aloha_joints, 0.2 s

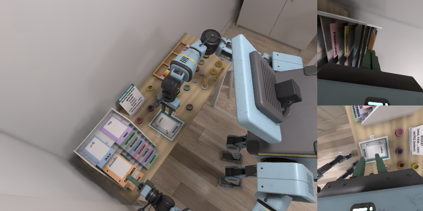R joints 126 24 -94 91 -82 74 2, 545 -41 214, 11 23 -97, 91 -42 0, 30. L joints 77 62 -68 95 96 14 67, 666 311 190, 90 -44 1, -1 1 100, 2. Torso joints 412. Base. Camera 417 404 1224, 16 -42 -89, -98 -18 -9
[1.343, 1.084, -1.189, 1.659, 1.670, 0.236, 1.164, 0.02, 2.192, 0.420, -1.648, 1.592, -1.428, 1.300, 0.032, 0.27, 0.412, 0.000, 0.000, 0.000]

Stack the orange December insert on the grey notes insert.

[1.292, 1.191, -1.198, 1.810, 1.784, 0.302, 1.055, 0.03, 2.191, 0.420, -1.649, 1.592, -1.428, 1.300, 0.031, 0.27, 0.412, 0.000, 0.000, 0.000]
